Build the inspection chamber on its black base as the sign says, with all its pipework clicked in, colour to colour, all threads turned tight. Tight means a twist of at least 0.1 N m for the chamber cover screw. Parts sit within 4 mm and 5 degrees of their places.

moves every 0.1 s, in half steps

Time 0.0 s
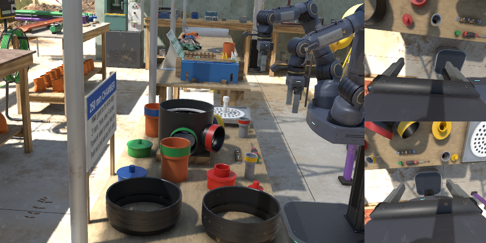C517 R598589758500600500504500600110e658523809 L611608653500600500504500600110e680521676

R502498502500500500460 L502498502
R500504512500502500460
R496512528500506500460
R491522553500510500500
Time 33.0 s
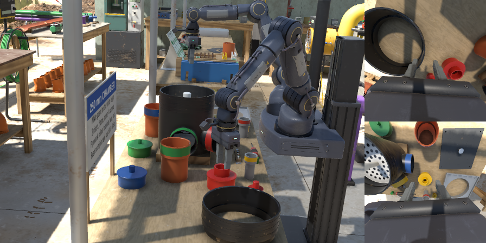C517 R515591790500600500488500599054e594526793 L542645593500600501456499590041e590533625

L505500495
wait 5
L502498502
hold
hold
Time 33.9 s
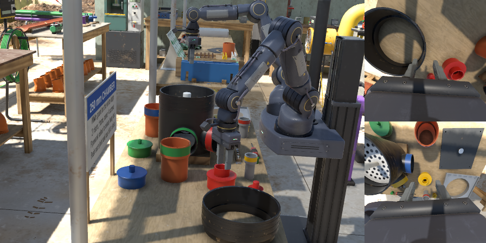C517 R515591790500600500488500599054e594526793 L542645592500600500456500590041e590533624

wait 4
L500516502
L500538500
L500562500
L500574500
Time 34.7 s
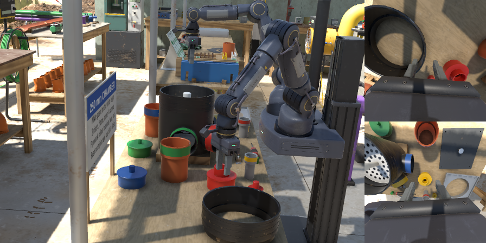C517 R515591790500600500488500599054e594526793 L542652592500600500456500590041e586536622

L502576500
L502572500498498500500
L502568500e471542476
L500564500e475542476
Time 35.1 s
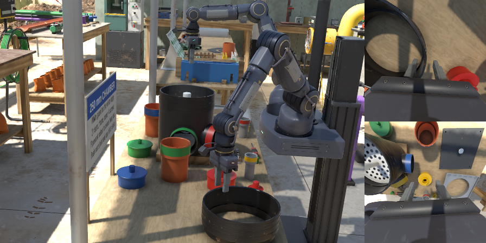C517 R515591790500600500488500599054e594526793 L542666592500600500455500589041e579545618

L502550500e480534483
L502536502e483526492
L502516500e491514495
L502504500e496506497
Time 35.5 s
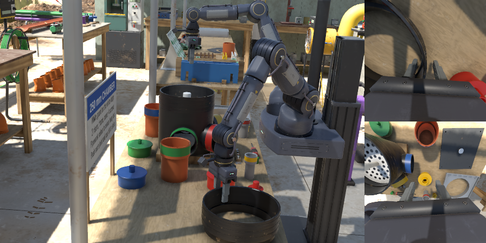C517 R515591790500600500488500599054e594526793 L542676592500600500455500589041e576551615

Le498500500
hold
L502498500500500500460
hold
hold
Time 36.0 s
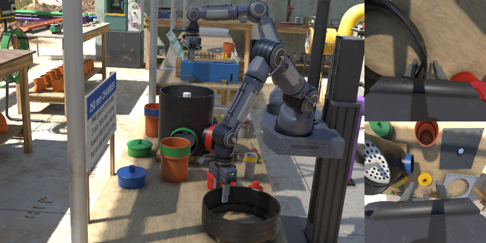C517 R515591790500600500488500599054e594526793 L542676592500600500455500589040e576550615

hold
hold
hold
hold
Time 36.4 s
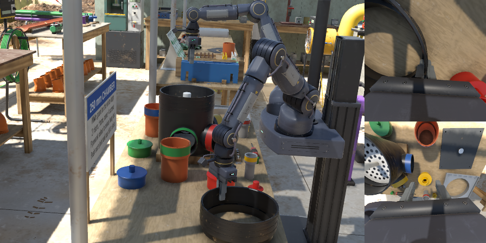C517 R515591790500600500488500599054e594526793 L542676592500600500455500589005e576551615

hold
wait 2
L502480502
L500458502
L497430504
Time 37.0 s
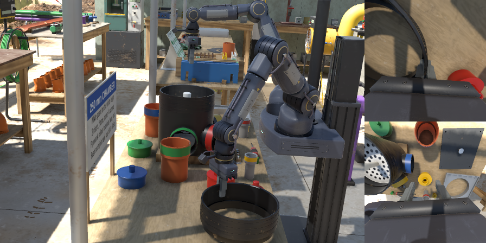C517 R515591790500600500488500599054e594526793 L542671592500600501455499589005e578548615

L492410513
L489396523496498499500
L484390528498496500500
L482384530498494500500
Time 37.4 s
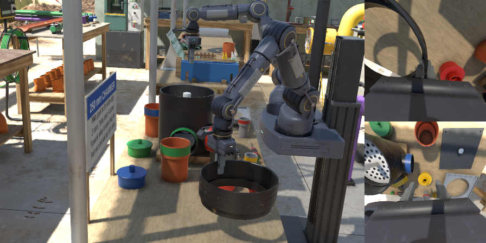C517 R515591790500600500488500599054e594526793 L539650597500600501453499588005e585536623

L482388530
L482386530498496500500
L482386530498496500500
L482386530498496500500
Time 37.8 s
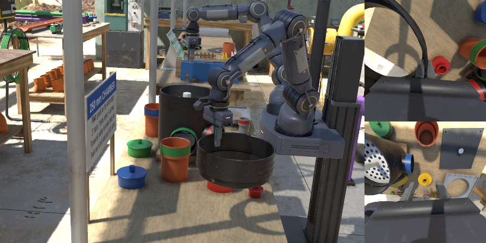C517 R515591790500600500488500599054e594526793 L535628603500600501450499586005e594528630

L482388530496496499500
L481386532498496500500
L483388532498496498500
L481386532498496498500
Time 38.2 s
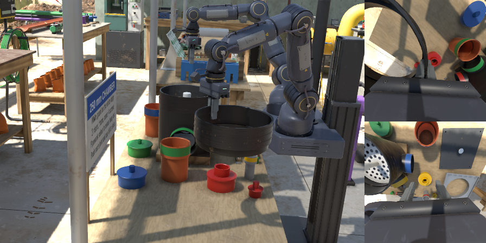C517 R515591790500600500488500599054e594526793 L531605610500600501447499585005e601523634

L482390530498496500500
L484398528
L488412525498498500500
L491432519
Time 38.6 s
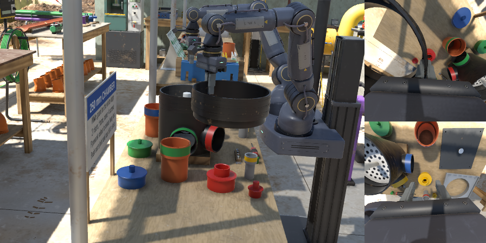C517 R515591790500600500488500599054e594526793 L527585615500600501444499583005e602522636

L494454513498498500500
L497476506
hold
hold
L502498500496500497500
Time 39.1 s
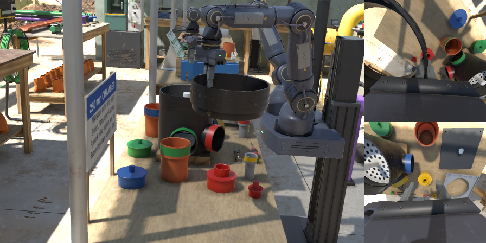C517 R515591790500600500488500599054e594526793 L526582616499600502444498583005e602522637

L504496501494500497500
hold
hold
hold
L502496498496500497500
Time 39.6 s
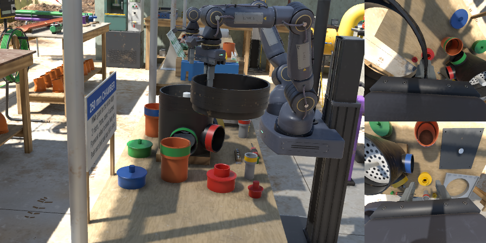C517 R515591790500600500488500599054e594526793 L526582616500600501444499583005e602522637

B500497498
B501489491
B502478480
B503465469
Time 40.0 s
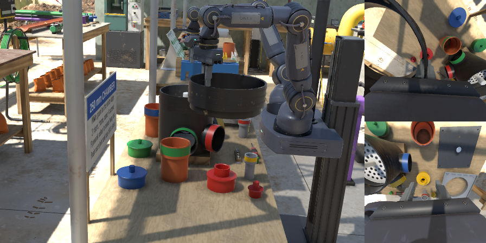C517 R517591797500600500491500600054e596526798 L524582622500600501446499584005e600522642

B504455460
L503496505 B505446452
B505438445
B504433440
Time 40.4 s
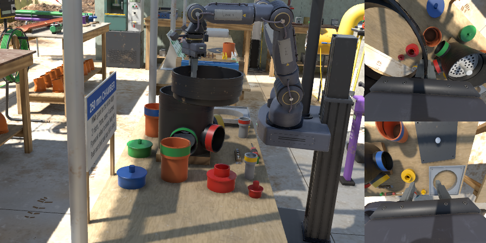C517 R529591835500600500504500600054e607526825 L512582661500600500458500591005e590522670

B504432439
B504429437
B504431440
B504437444
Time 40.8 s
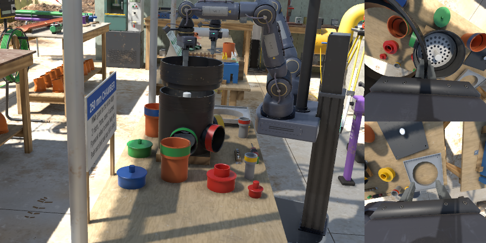C517 R553591881500600500521500598054e628526857 L506582713500600500474500597005e585522707

B504443448
B504452457
B503462466
B502474476
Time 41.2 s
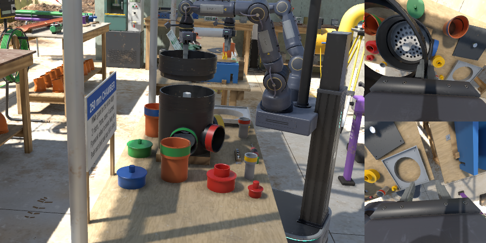C517 R575591912499600500534500594054e646526879 L507581751500600500487500599005e584522735

B501485486
hold
hold
hold
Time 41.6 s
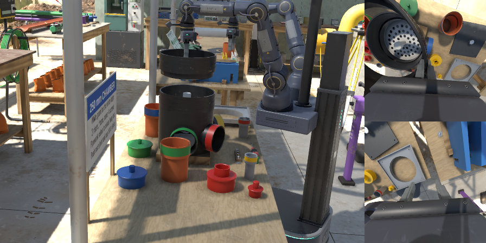C517 R579591916500600500536500593054e650526882 L508582757500600500489500599005e585522740

hold
hold
hold
hold
L503498496
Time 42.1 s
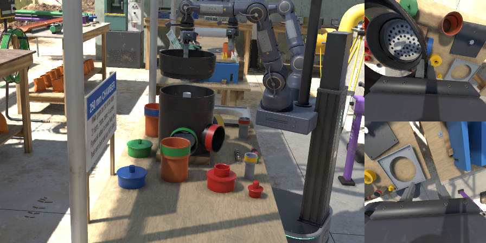C517 R579591916500600500536500593054e650526882 L508582757500600500489500599005e585522740

L503502492
L503518492498500502500
L503532496
L502546498
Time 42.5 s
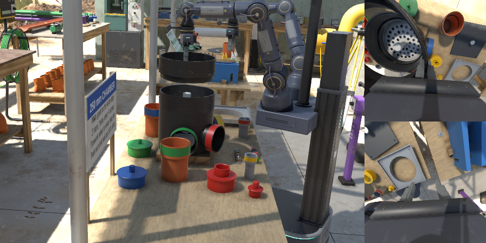C517 R579591916500600500536500593054e650526882 L508586756499600501489499599005e585522740

L502550500
L502544500
L502530498
L502514498
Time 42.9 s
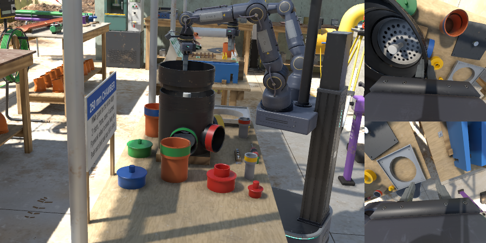C517 R579591916500600500536500593054e650526882 L508595757500600501489499599005e584522740

hold
hold
L504496499496500499500
hold
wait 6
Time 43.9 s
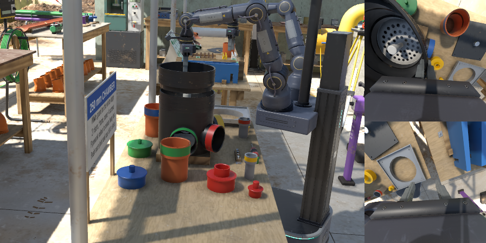C517 R579591916500600500536500593054e650526882 L508596756500600500489500599005e584522740

L503504496
L503512496
L503516496
L502514498
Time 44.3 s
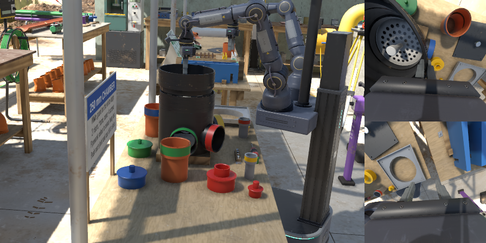C517 R579591916500600500536500593054e650526882 L508599756500600501489499599005e583523740

L502514498
L502512498
hold
L504506501
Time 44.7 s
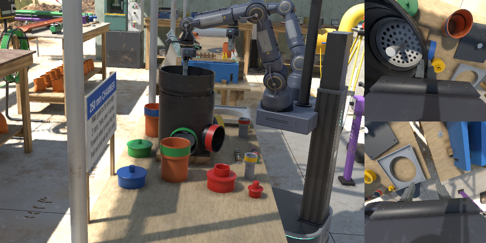C517 R580591916500600500536500593054e650526882 L508601756497600499489501599005e583522740

hold
hold
L502494500
L502484498
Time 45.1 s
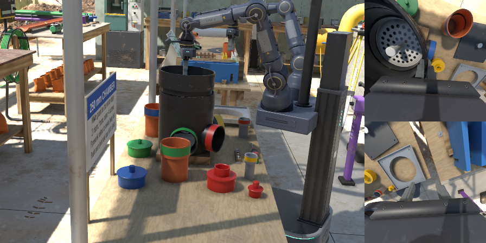C517 R579591916500600500536500593054e650526882 L508601756499600499489500599005e583522740

L502476498
L502474498
L504480501
hold
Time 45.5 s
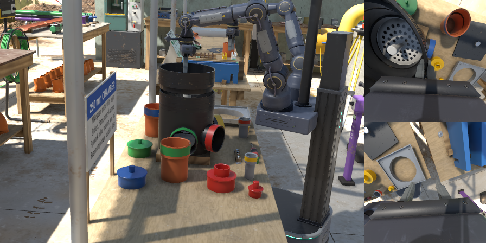C517 R579591916500600500536500593054e650526882 L508597756500600500489500599005e583522740

hold
L502496498
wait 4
L502506498498500502500
L502514498
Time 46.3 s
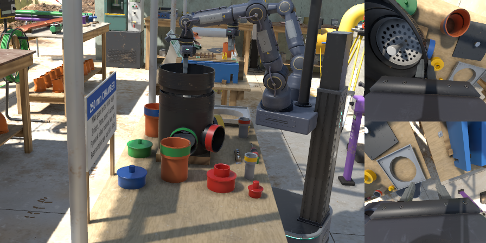C517 R579591916500600500536500593054e650526882 L508598756499600501489499599005e583522740

L502518498
L502518498
hold
hold
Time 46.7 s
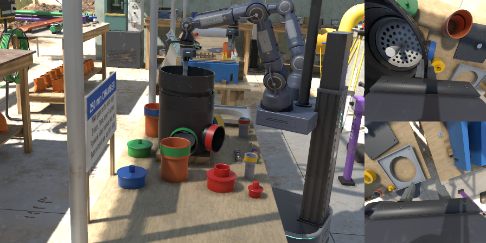C517 R580591916500600500536500593054e650526882 L508601756497600499489500599005e584522740

L504502501
hold
hold
L504492501
L504482501
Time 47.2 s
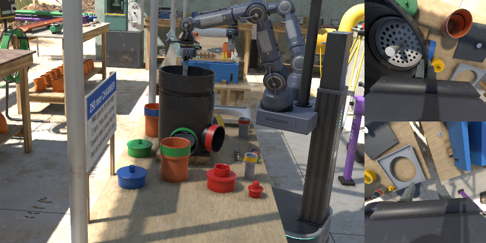C517 R579591916500600500536500593054e650526882 L508600756499600500489499599005e583522740

L502476498
L503474496
L502480498
hold
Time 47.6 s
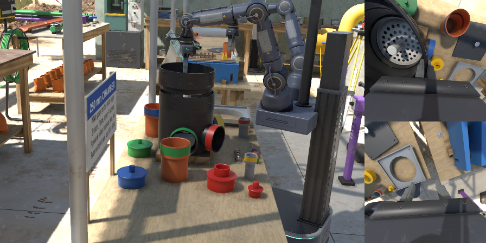C517 R579591916500600500536500593054e650526882 L508597756499600501489499599005e584522740

hold
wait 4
L505506497
L506514497
L506520497
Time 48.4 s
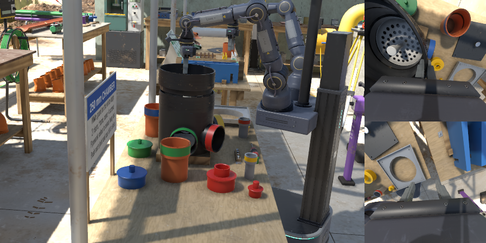C517 R579591916500600500536500593054e650526882 L508599756499600501489499599005e584522740

L502516498
L502510498
hold
hold
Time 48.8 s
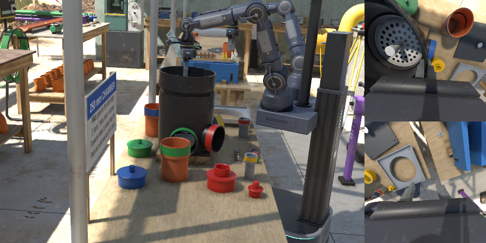C517 R579591917500600500536500593054e650526882 L508602756499600500488500599005e583522740

hold
L500508498
L500518498
L502524498500502500500
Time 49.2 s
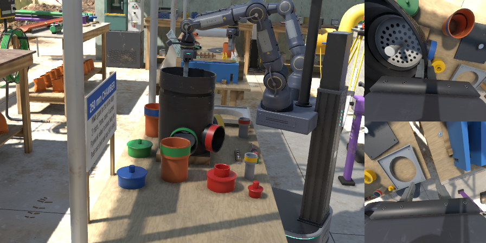C517 R580591917500600500536500593054e650526882 L509603756497600498487502599005e583522740

L500524498
L500518498
hold
hold
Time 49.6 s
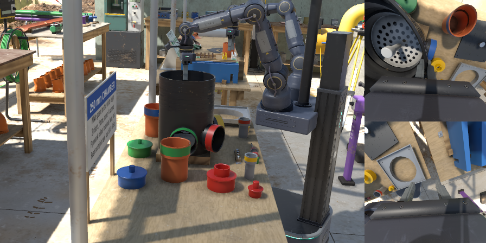C517 R579591916500600500536500593054e650526882 L508606756501600500488500599005e581523741

hold
L500502498501502504520
hold
hold
hold
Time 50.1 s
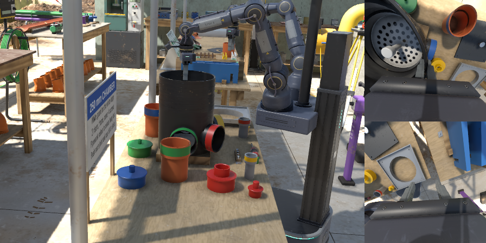C517 R579591917500600500536500593054e650526882 L508606756500600500489500599012e581523740

hold
hold
hold
hold
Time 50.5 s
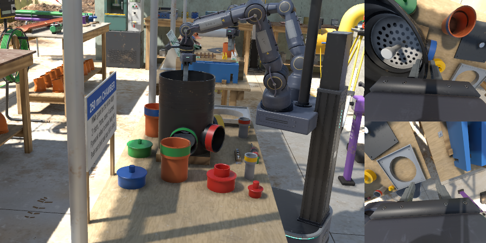C517 R579591916500600500536500593054e650526882 L508607755499600501489499599025e582523740

R501516496500498500479 L502480500500500502508
R499538492500494500500 L504460501
R500562488500490500500 L504440499
R498580486500488500500 L504430501
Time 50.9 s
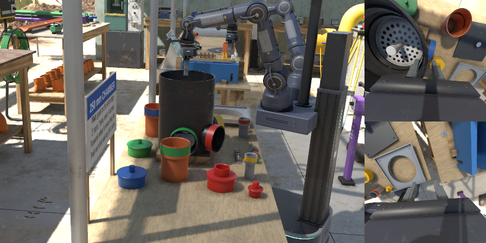C517 R579600915500600500531500595038e649526883 L509598755498600501489499599033e584522740

R497596481500486500500 L503436505
R495608479500484500500 L507452511502502498500
R495610477500484500500 L515482524
R495614477500484500500 L520504541503506496500
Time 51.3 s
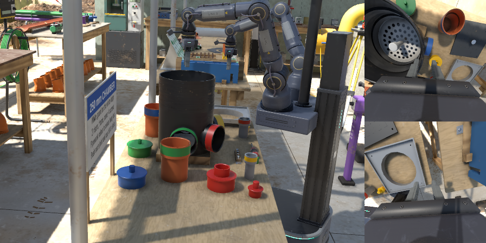C517 R577622910500600500521500598033e645530885 L510591759499600502490498600033e586521739

R495614479500484502500 L530526561503508496500
R495612479500484502500 L536538576505510495500
R495598479502486500500 L542544587507512495500
R495586481502488500500 L544548593507512495500
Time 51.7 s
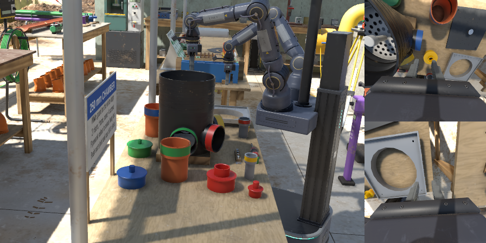C517 R576645906500600500510499599033e636536889 L517598775503600505498495600033e586521741

R496562487500490500500 L544548593507512495500
R499544492 L545550595507514495500
R501522496500496502500 L548550593507512495500
L546550587506510497500
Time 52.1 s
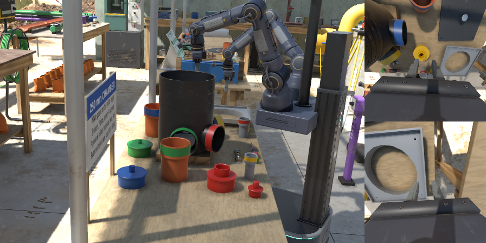C517 R575653905500600500506500600033e631540891 L526609794507599509506491599033e582522745

L552554588505510497500
L553554580502508498500
L558556575502506500500
L565560572500504500500
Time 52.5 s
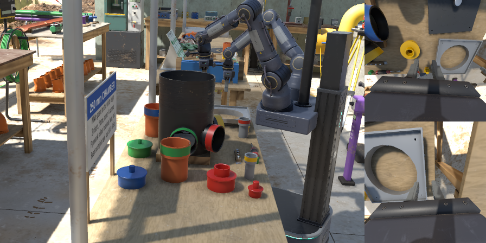C517 R575653905500600500506500600033e632540891 L538621811509599510511489599033e578523753

L566560566498502502500
L568562560497500504500
L573564555495498505500
L574566547495496507500
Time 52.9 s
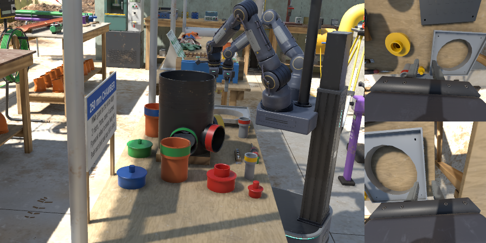C517 R575653905500600500506500600033e632540891 L552634823506600506511493599033e575525764

L577566545495494507500
L575564543495494507500
L567556538493496505500
L558548532495496505500
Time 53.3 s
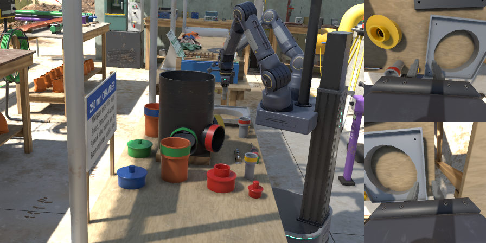C517 R576653905500600500506500600033e632540891 L566647832502600502508498600033e577527780

L539536524497496504500
L526526514497498504500
L513514506
L506504501
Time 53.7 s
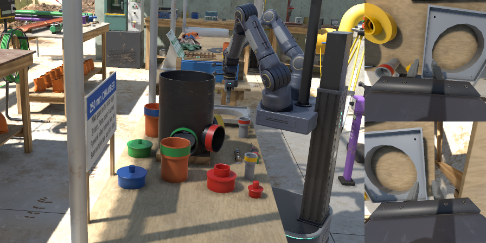C517 R576653905500600500506500600033e632540891 L571652834499600500507500600033e579529789

hold
hold
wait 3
R500514498 L500514498
R500532498500502498500 L498532498
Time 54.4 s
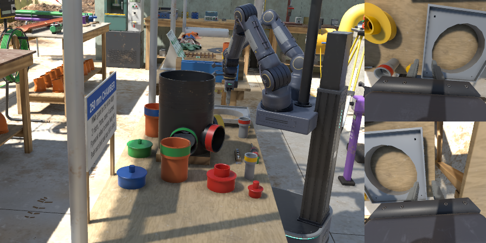C517 R576655905500600500506500600033e631541891 L571654834499600500507500600033e579530790

R500552498 L497554495500502498500
R498562498500502500500 L495566495
R501570496500502500500 L495574495
R500570498502504500500 L496570497500502500500
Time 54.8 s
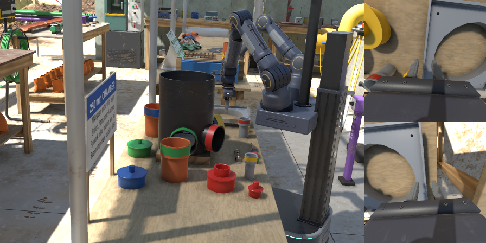C517 R575668905501600500508500600033e625548893 L570668834501600500507500600033e575537799

R500558498 L498558498e481542538
R500550498 L501550496e483538532
R500536498 L500538498e490530525
R502526498 L500526498e495522520
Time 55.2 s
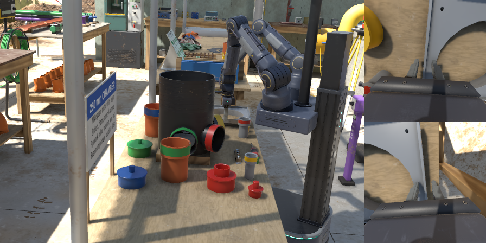C517 R575678905501600501509499600033e619554894 L570677834501600500508500600033e573545806

R502512498 L500514498e497512510
Le497504504
hold
hold
R500498498500500500467 L502500500500500500467
